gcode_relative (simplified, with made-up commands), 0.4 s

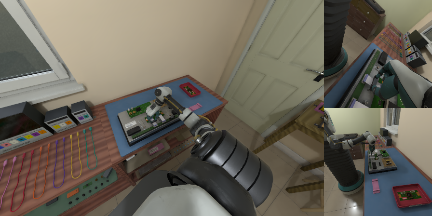R 424 -359 94, 0 0 -100, 26 97 0, 12, tips 15 28 123, 15 67 125, 7 44 74, -10 40 66, -22 39 60. Base. Head -46 46. Camera 49 -61 713, 48 -50 -72, -72 -70 0

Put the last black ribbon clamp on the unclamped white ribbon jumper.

G91 G1 X0.6 Y0.3 Z17.7 A0.0 B0.0 C0.0 S21.1
M100 (thumb) 0.0 4.2 0.5
M100 (index) 0.1 -3.6 0.7
